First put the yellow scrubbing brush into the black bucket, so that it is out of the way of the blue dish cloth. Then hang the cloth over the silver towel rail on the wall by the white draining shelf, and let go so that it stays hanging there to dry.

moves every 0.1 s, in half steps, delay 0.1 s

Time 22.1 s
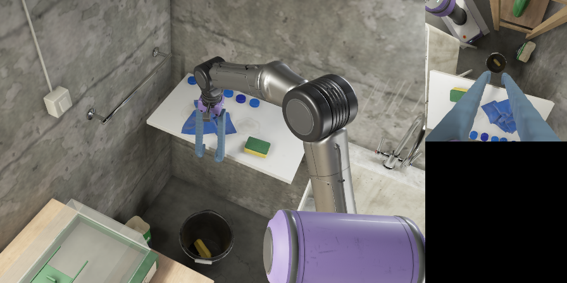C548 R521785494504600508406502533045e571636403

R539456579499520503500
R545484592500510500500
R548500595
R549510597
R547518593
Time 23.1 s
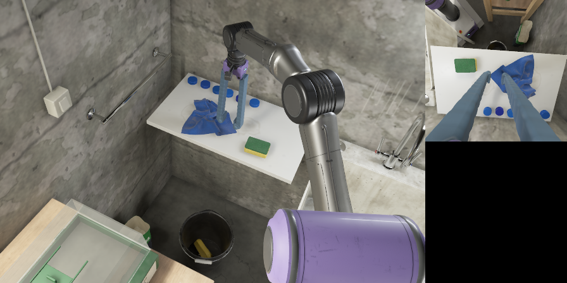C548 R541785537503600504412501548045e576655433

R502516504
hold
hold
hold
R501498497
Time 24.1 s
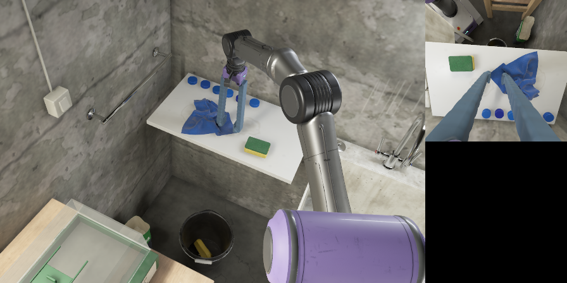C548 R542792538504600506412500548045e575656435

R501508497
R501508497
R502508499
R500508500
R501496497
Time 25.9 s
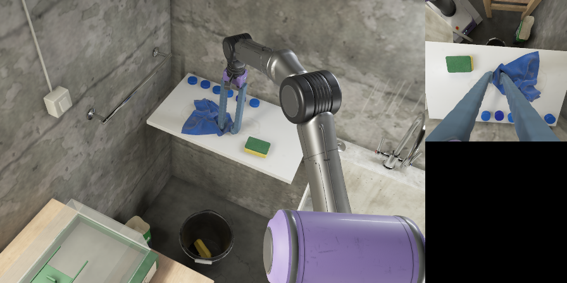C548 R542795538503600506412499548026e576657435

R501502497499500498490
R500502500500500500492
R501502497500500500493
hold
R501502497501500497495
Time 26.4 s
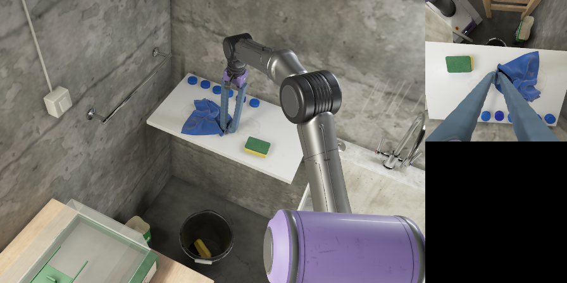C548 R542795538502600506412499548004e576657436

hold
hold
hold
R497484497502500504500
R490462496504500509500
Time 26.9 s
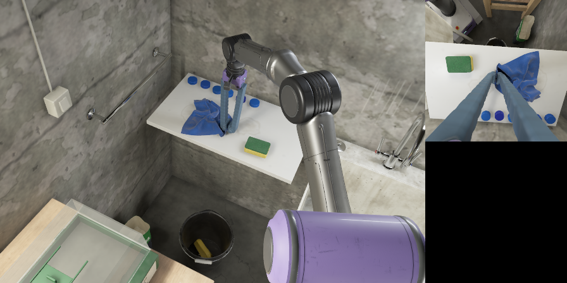C548 R541795538503600507413500548002e575657435

R480432493506498515500
R473412492508498518500
R469400493509498522500
R466398492510498524500
R464398491510498524500
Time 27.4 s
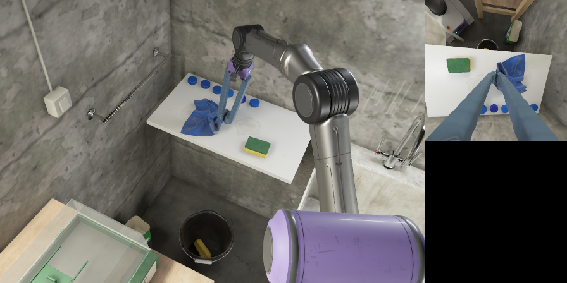C548 R535777537490599513413485547002e582646425

R459398491510498524500
R457400490509498522500
R452400490509498522500
R450404488510498524500
R450404488508498525500
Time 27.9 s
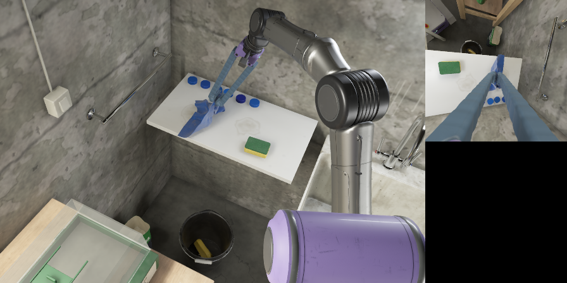C548 R524750535469593522418462543002e589635410

R448402489510498524500
R443406489510498524500
R440408486510498524500
R440408486510496524500
R436410488510496524500
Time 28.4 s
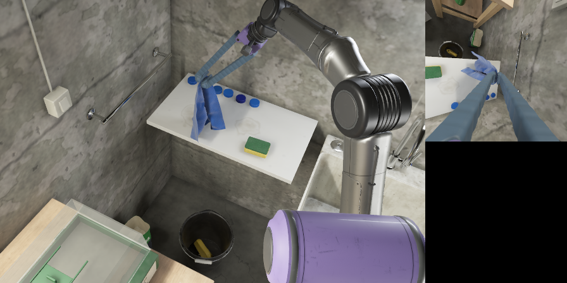C548 R509725532451582530427442538002e593628398

R438412487510498524500
R436412486511498526500
R436410486510498524500
R437412485510498524500
R436412486512496523500
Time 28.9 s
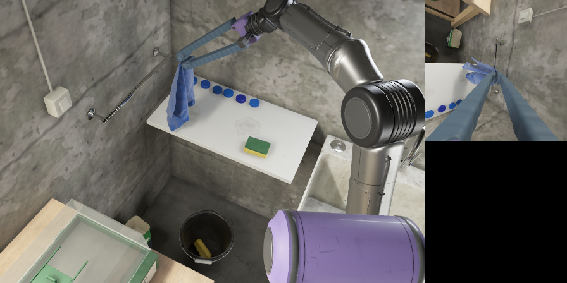C548 R491701529435567536441425530002e595624389

R436410486513496525500
R436410486510498524500
R440416486509498522500
R449424487508498520500
R461444490507498517500
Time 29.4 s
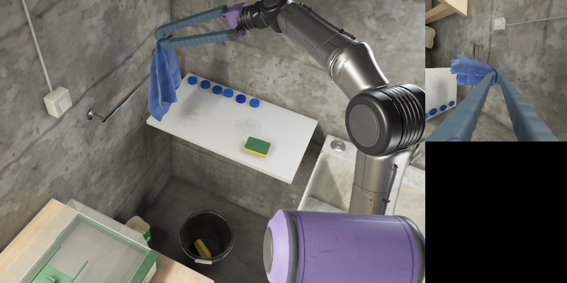C548 R474678525422549540456413522002e595622382

R474464494505498511500
R488480496
R497490497502500504500
hold
R501498497
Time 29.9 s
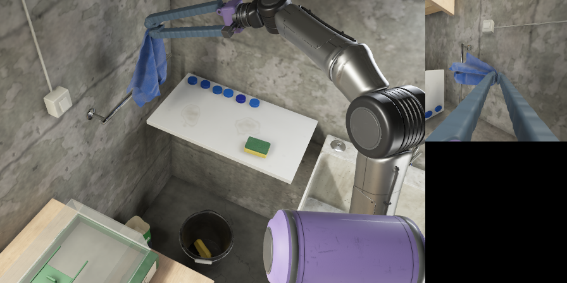C548 R468669524418541541464409518002e595622381

hold
hold
R491496504
R475498513
R454500524
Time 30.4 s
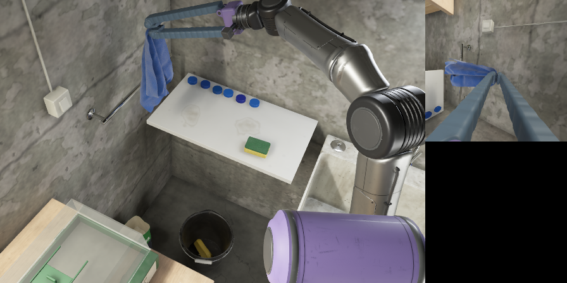C548 R467669524418540541464408518002e595622381

R435500531
R422498537
R416500542
R414504542503500503500
R415508540
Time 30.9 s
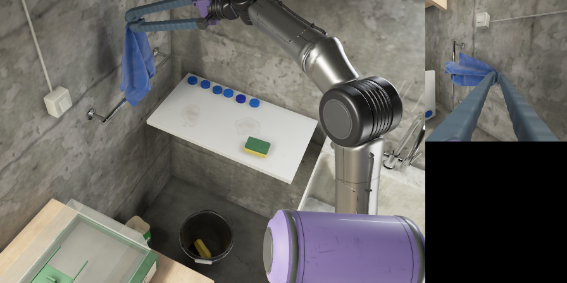C548 R449671533419542540462409519002e584628394

R427528533
R449554523
R474572511
R494580500
R501584497
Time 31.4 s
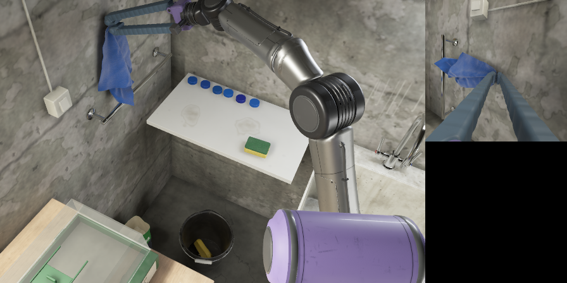C548 R432683541418540541464408518002e574636405

R501586497
R501586497
R500586496
R501586497
R501588497
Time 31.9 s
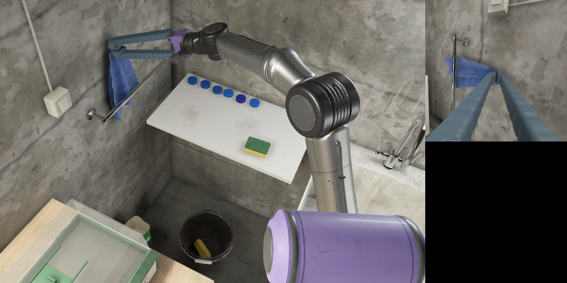C548 R432707542418540541464408518002e572638408

R501584497
R501584497
R501584497498500496500
R501578497
R500562496
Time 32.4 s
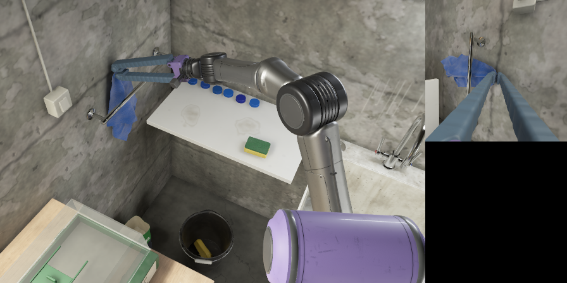C548 R432732542418541541464409518002e568643414

R501544497
R501522497
R501506497
hold
hold
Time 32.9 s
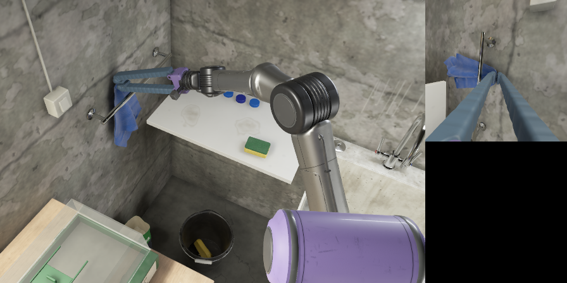C548 R432743542419541541463409518002e566646417

R501494497501500502500
hold
R505496496
R519496488
R536494478
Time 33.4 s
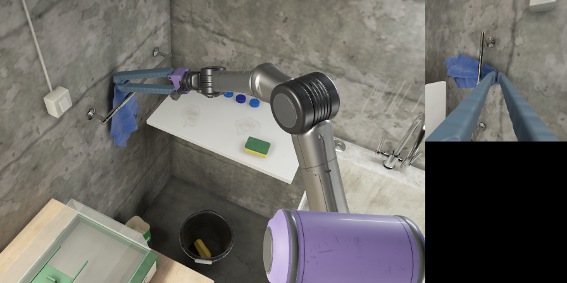C548 R432743541418541541464409518002e566646417

R557492470
R568496465
R571508462
R567520463
R560532466
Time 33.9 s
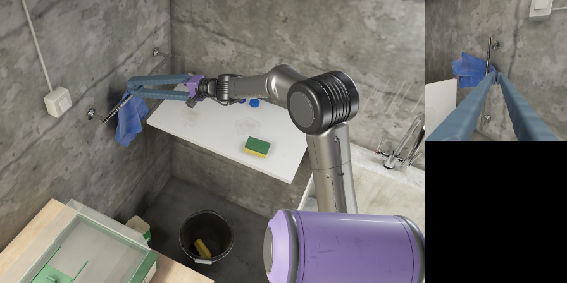C548 R448743534418540542464408518002e575639411

R556542468
R549552473497498497500
R542560476
R534566482498498494500
R524566486497498493500
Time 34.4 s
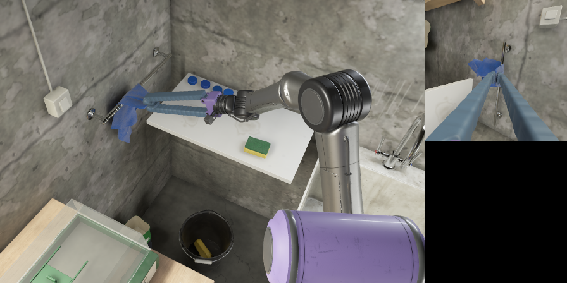C548 R462756527419541541463409518002e580638412

R516570491496500491500
R512572493494500490500
R508574494494500490500
R507568495495500489500
R503554497496500491500
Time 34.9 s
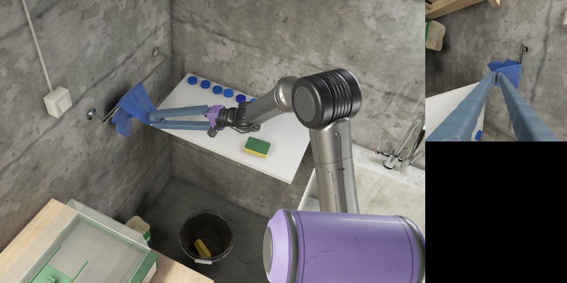C548 R467776524421548539457412522002e578643419

R503536497497502493500
R503514497
R500500496499500498500
hold
hold
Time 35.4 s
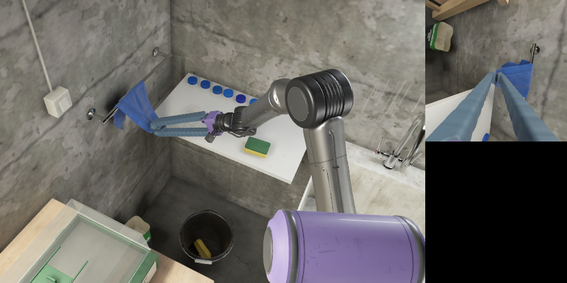C548 R467785524424553538453415524002e575646421

R500496500
hold
R502496499500500500536
hold
hold
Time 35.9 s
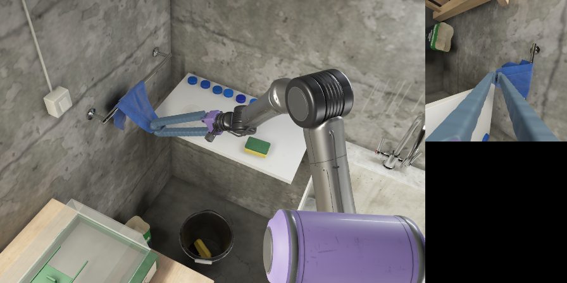C548 R467785524424553538453415524004e575646422

R499498498
hold
hold
R507494495
R520488490
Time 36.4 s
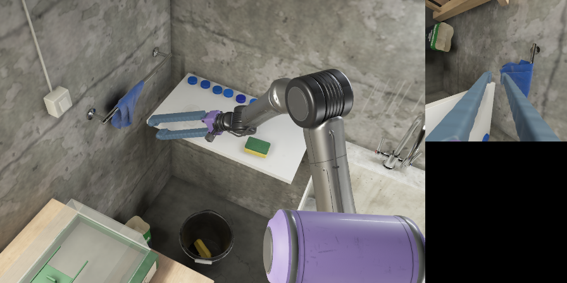C548 R467786524424553538453415524038e575646422

R537482480
R555474471
R566462466500500500510
R571450462
R567442463500498500519
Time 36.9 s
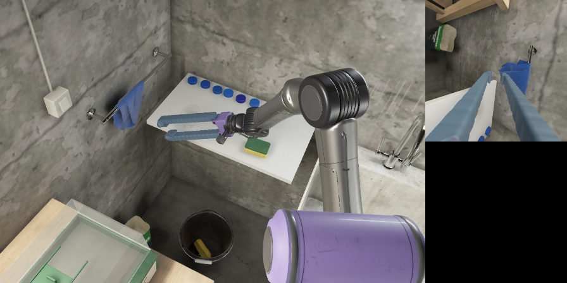C548 R478780519424553538453415524043e583640416

R562432466
R555430471499500498514
R548432474
R537444480497498499506
R525462487
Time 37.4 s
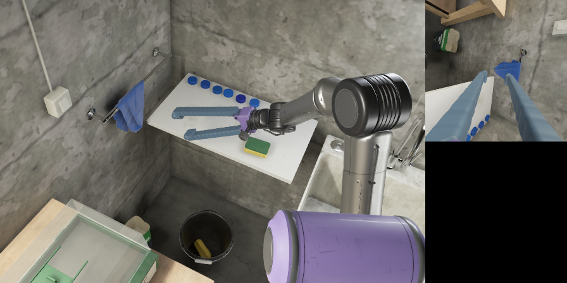C548 R495763510424552539453415523075e595628399

R515476494
R507488495
hold
hold
hold
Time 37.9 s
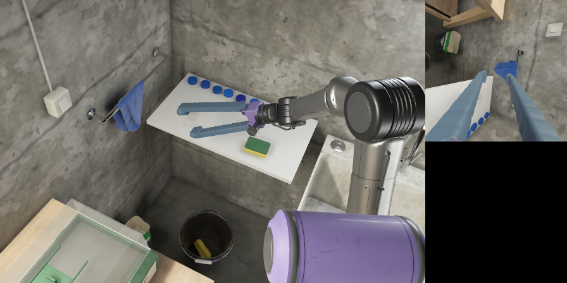C548 R499758508424553538453415524080e598626394

hold
hold
hold
hold
hold
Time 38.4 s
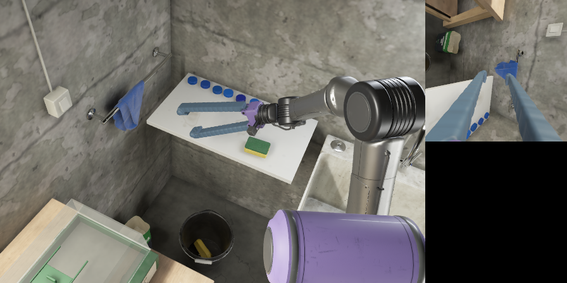C548 R499758508424553538453415524080e598626394

hold
hold
hold
hold
hold
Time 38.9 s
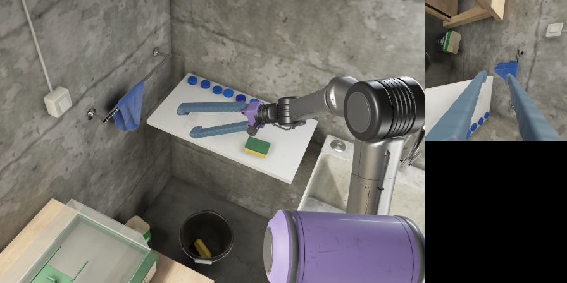C548 R498758508424553538453415524080e598626394

hold
hold
hold
hold
hold
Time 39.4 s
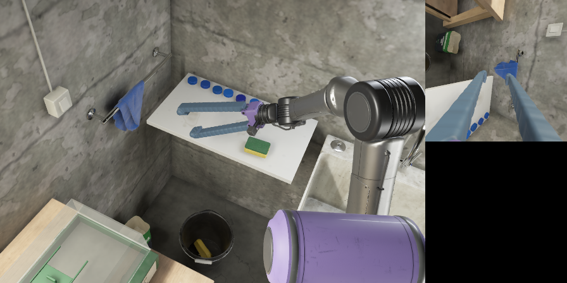C548 R498758508424553538453415524080e598626394

done
